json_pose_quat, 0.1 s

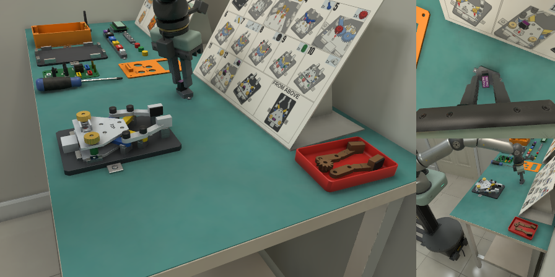R 703 341 38, 17 8 -98, 45 -89 0, 24. Camera 410 -401 363, 38 77 -52, 90 -43 3
{"arm": {"position": [0.703, 0.341, 0.038], "rotation": [0.022, -0.968, -0.232, -0.092], "gripper": 0.024}}

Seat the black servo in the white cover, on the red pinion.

{"arm": {"position": [0.703, 0.341, 0.037]}}
